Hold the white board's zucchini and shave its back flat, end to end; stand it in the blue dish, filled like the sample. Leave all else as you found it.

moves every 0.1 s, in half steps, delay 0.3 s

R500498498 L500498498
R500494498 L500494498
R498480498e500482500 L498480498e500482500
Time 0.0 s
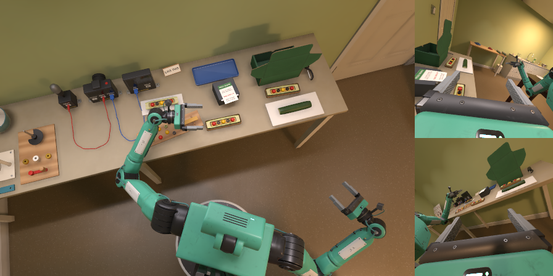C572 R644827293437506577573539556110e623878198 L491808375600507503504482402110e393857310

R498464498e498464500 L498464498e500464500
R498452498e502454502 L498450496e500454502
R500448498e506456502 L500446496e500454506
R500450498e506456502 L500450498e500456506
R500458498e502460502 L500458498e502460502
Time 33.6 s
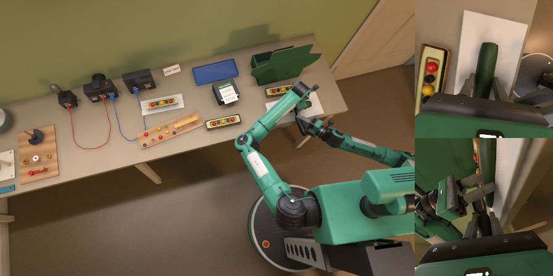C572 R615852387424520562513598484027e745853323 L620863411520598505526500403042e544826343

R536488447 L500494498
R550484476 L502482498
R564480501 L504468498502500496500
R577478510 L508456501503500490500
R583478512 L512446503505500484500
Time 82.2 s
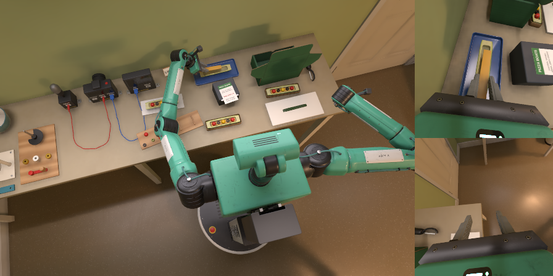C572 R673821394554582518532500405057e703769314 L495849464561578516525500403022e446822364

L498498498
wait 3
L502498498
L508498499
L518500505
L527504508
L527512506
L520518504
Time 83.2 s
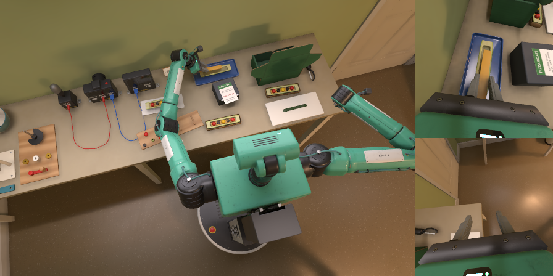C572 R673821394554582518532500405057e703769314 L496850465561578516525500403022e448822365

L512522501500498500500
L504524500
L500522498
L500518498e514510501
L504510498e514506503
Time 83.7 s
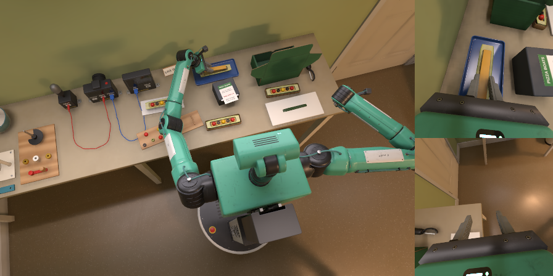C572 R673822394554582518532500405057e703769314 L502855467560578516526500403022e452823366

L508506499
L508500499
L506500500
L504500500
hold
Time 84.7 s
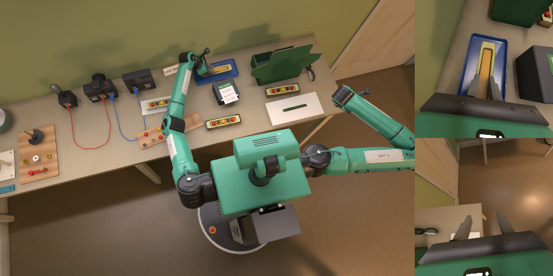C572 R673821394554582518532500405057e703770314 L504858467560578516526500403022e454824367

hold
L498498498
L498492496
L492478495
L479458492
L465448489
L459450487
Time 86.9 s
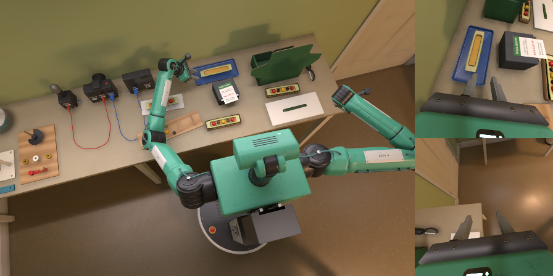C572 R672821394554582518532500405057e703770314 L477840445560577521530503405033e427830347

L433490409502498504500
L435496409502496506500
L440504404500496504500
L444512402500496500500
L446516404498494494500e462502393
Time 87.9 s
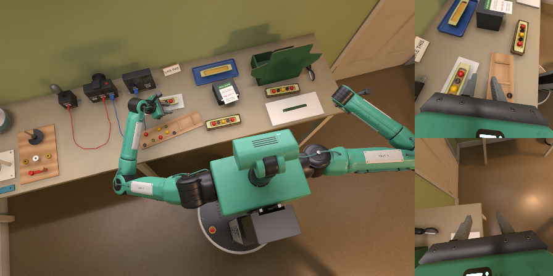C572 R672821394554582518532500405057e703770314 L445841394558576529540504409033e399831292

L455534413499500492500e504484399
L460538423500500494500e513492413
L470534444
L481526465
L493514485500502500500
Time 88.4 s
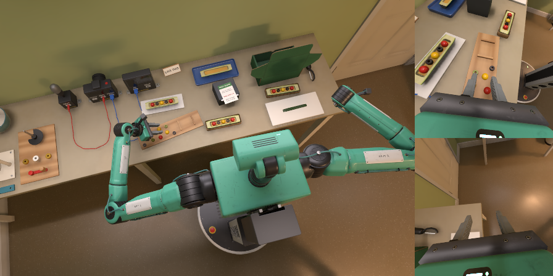C572 R672821394554582518532500405057e703769314 L431849370564571530543500410033e397825262

L500506494
hold
hold
hold
hold
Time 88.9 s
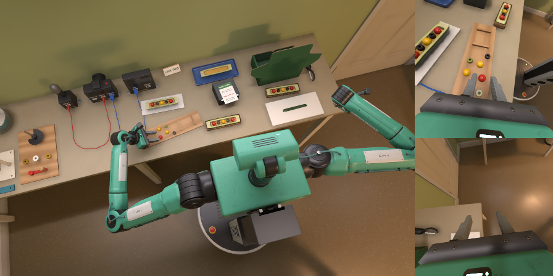C572 R672821394554582518532500405057e703769314 L429853366564571529542499409033e399826257

hold
L500498500
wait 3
L504504500
L508510503502500500500
L515522507
L519532509
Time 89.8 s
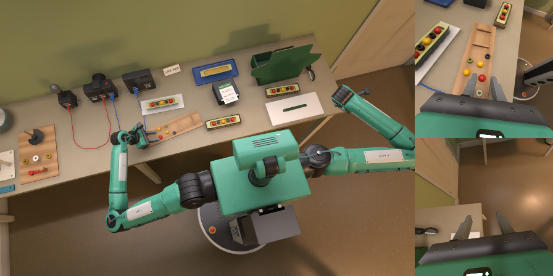C572 R672821394554582518532500405057e703769314 L429854366564571529542499409033e399826258

L517532509
L510524505
L504514500
hold
hold
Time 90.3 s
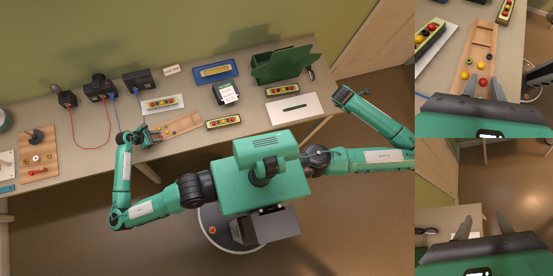C572 R672821394554582518532500405057e703769314 L433861368564571530542500409033e401830259

L500498498500500500497
hold
L500498498500500500497
hold
L500498498502500500497
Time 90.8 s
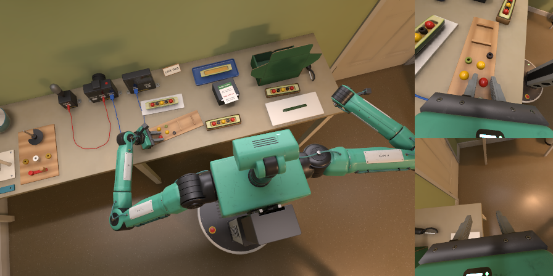C572 R672821394554582518532500405057e703769314 L433862368564571530542500409030e401830259

hold
L502498498500500500497
hold
L500498500500500500497
hold
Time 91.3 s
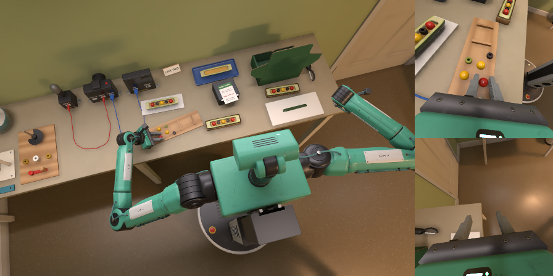C572 R672821394554582518532500405057e703769314 L433862368564570530542500409022e401830259

hold
L500500498500500500497
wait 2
L500490498
L500478498
L502460500
L504446506
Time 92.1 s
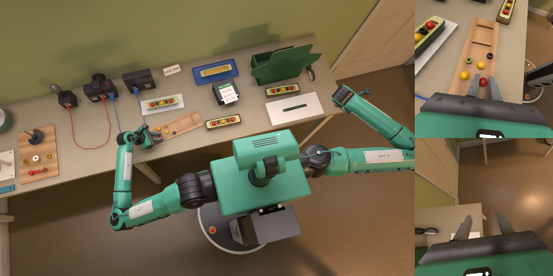C572 R672821394554582518532500405057e703769314 L433862368564570530542500409020e401830259

L512444525502502498500
L522450546
L531456568502504496500
L540458581504508498500e504526604
L549460584506512506500e511528617
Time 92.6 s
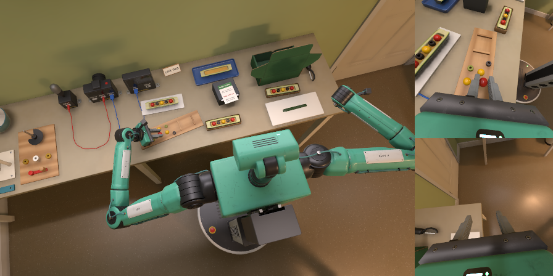C572 R672821394554582518532500405057e703769314 L435850372565570530541500409020e397827266

L556464582507516512500
L558470582505518516500
L558476582503516516500
L557482584499512510500
L555486590496508504500
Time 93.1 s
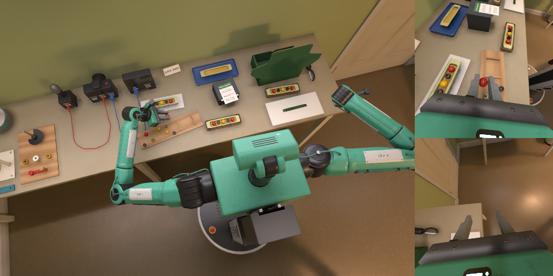C572 R672821394554582518532500405057e703770314 L448840395565572525531505405020e400832298

L551490594496502500500
L549494594494500496500
L549498594494498494500e564494595
L551506594495496492500
L553516592497496492500
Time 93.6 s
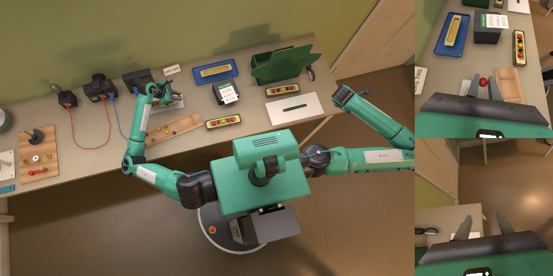C572 R672821394554582518532500405057e703770314 L464836420563576517522504403020e412831330

L553524590499496492500
L555532586500496494500
L556540582502496496500
L556544574504496496500
L551544564506496498500
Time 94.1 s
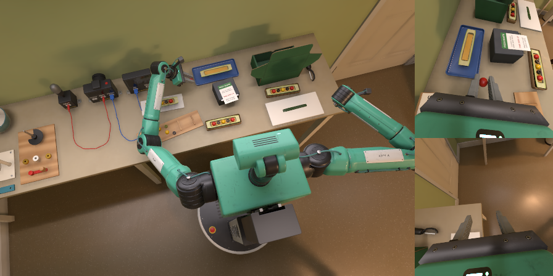C572 R673822394554582518532500405057e703769314 L479840446567573514524498403020e431827352

L536534547
L520522529504498500500
L507512512
hold
hold
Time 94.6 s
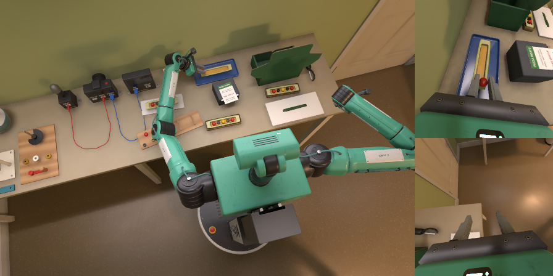C572 R673822394554582518532500405057e703769314 L492850464568571517525499403020e445824363

hold
hold
hold
hold
L498498496
hold
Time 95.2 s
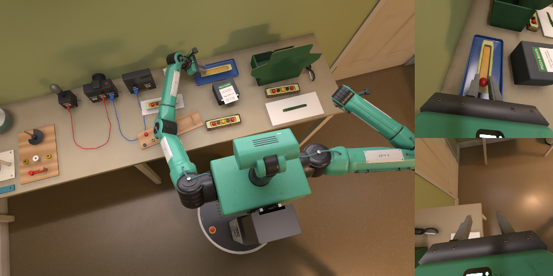C572 R673821394554582518532500405057e703769314 L493851465568571518526500403020e445824363

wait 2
L504502498
L510508499
L518518501
L522524500500500498500
L518524499
L506518500
L500508498
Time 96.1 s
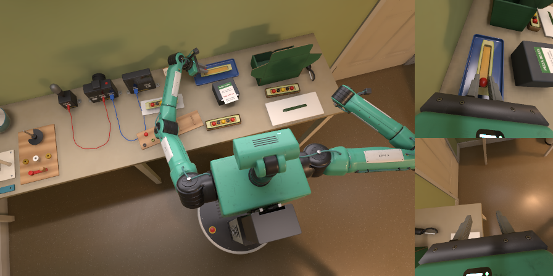C572 R673821394554582518532500405057e703769314 L496855465568571518525500403020e447825363

hold
hold
hold
L498498498500500500508
hold
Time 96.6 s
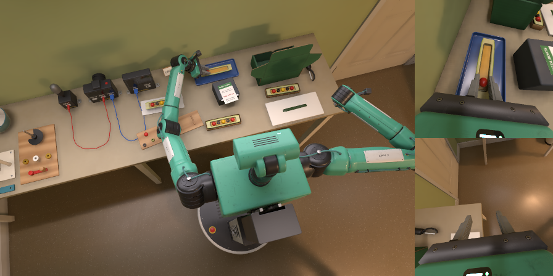C572 R673821394554582518532500405057e703769314 L497858465568571518526500403020e448826363

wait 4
L500492496
L500484496e504502502
L493472492
L485460487502500502500
L468454472502498504500
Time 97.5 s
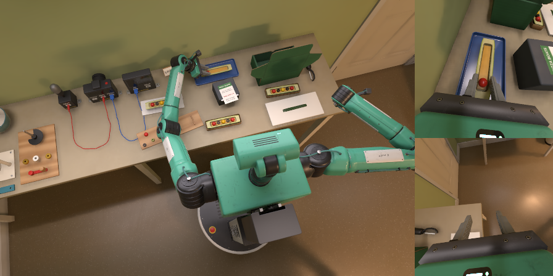C572 R673822394554582518532500405057e703770314 L497857465568571518526500403028e448826363

L448456452500498506500
L433460437499498508500
L426462427499498510500
L429466417499498510500e433510443
L439468410499498510500e437512437
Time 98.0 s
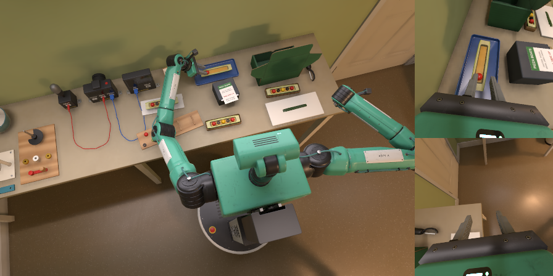C572 R673821394554582518532500405057e703770314 L489847458565573519527502404028e436827356

L448474404499496510500e438512431
L458482397501496508500
L464488392500496504500
L464492392500496498500
L460496397502496494500
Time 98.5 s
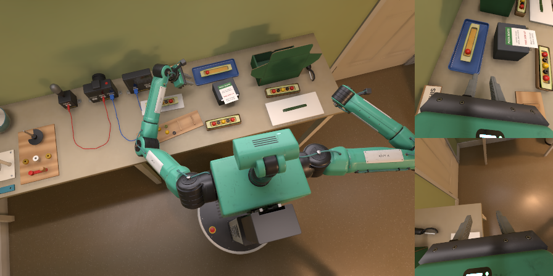C572 R673821394554582518532500405057e703769314 L472838434557579522530504405028e417831336

L454502399503494490500e455512389
L452508401503490488500e459510379
L452514401501488488500e462498373
L456522403499486490500e468490366
L461532405499484492500
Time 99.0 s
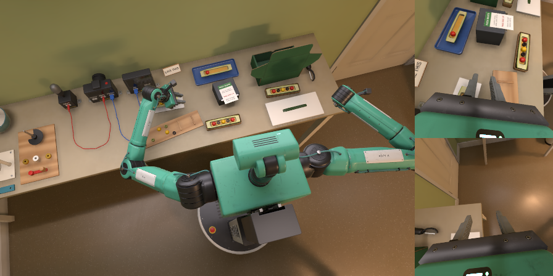C572 R673821394554582518532500405057e703770314 L461838407558577527536506407028e403834306

L467542408499482492500
L474546418497482492500
L481544431498484494500
L486536453498488496500
L492524473498494498500
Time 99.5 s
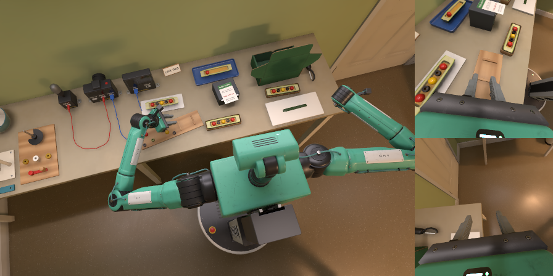C572 R672821394554582518532500405057e703770314 L450846381559571537550502414028e397828270

L497512488
hold
hold
hold
hold
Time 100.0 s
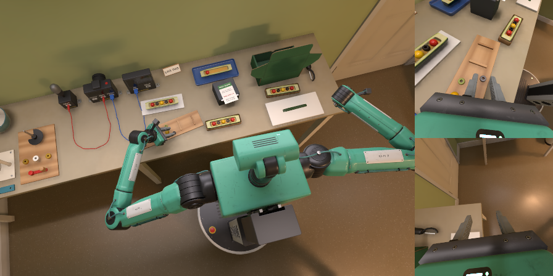C572 R672821394554582518532500405057e703770314 L448853372559571540557500418028e398826259

hold
hold
L502498498
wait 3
L502504500
L506512502500498500500
L512524505e512524505
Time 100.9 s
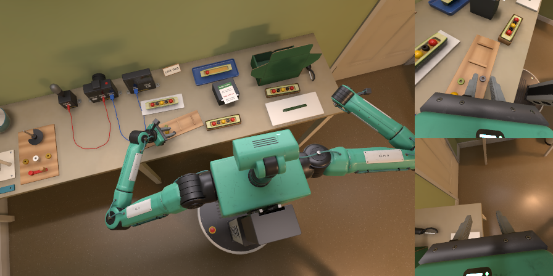C572 R672821394554582518532500405057e703770314 L448853372559571540557500418028e398826260

L517532509
L513530507
L506522504
L504510500
hold
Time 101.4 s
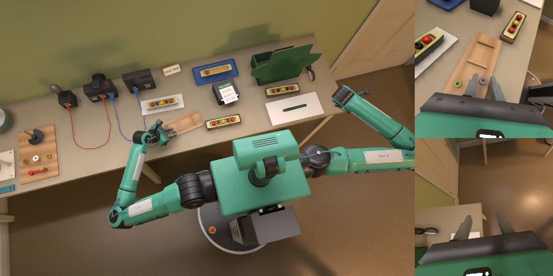C572 R672821394554582518532500405057e703770314 L451860374558571540557500418028e401831261

hold
L500500498502500502497
hold
L500498498500500500497
hold
L500498498500500500497
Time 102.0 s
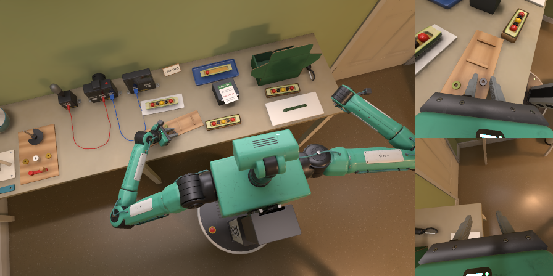C572 R672821394554582518532500405057e703770314 L452862374558571541557501418025e401832261

hold
L500498498500500500497
hold
L500498498500500500497
hold
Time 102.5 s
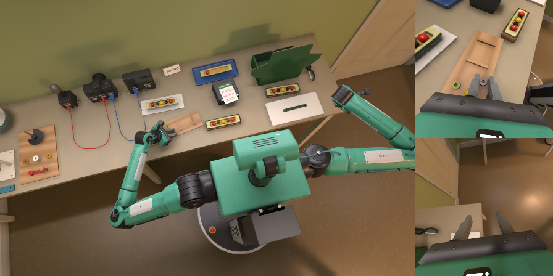C572 R672821394554582518532500405057e703770314 L452861374558571541557500418019e401832261

L500500498500500500497
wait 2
L500490498
L498480498500500500497
L498462502
L499446508502500500500
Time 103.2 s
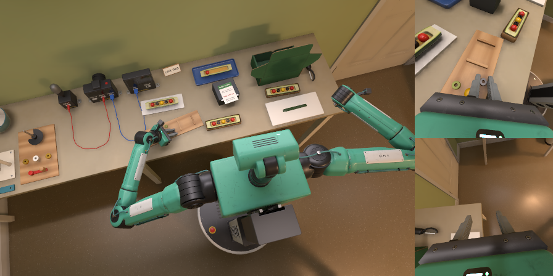C572 R672821394554582518532500405057e703770314 L452861374558571540557500418017e401831261

L498444526
L498448548504502500500
L500452572504506502500
L505454588502508504500
L515460595500510506500e516522631
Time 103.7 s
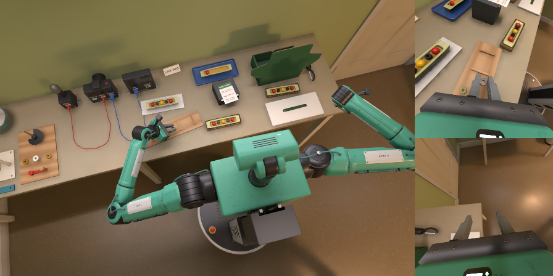C572 R672821394554582518532500405057e703770314 L451848381558570541557502418017e398829270

L527468594497514510500e527518642
L535476594495516512500
L539486593493516513500
L541496595495516508500
L540504597496514506500
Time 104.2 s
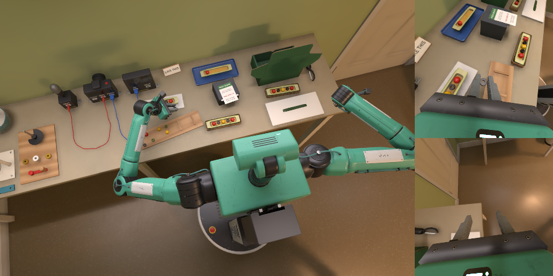C572 R672821394554582518532500405057e703770314 L456839406557575533547503412017e403833305

L542512597500512502500
L545518595502510498500
L551522590502506496500
L557522588504506494500e572498577
L563522583503504492500
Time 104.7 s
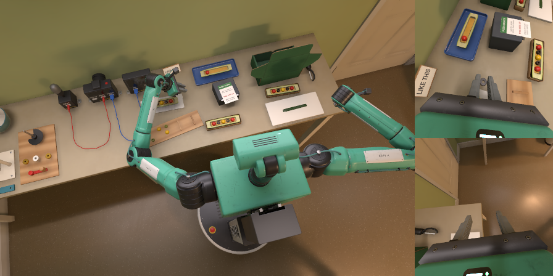C572 R673821394554582518532500405057e703770314 L469841433558579522534502406017e417830336

L572524579503504490500
L576524572503504490500
L577524566503504490500
L568522553503502492500
L555520540502502494500
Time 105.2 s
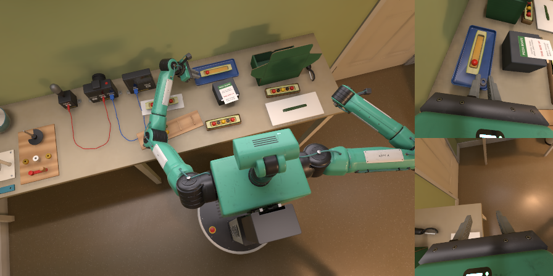C572 R673822394554582518532500405057e703769314 L487848456565574519528500404017e437827356

L532512524
L515506509
L502502502
hold
hold
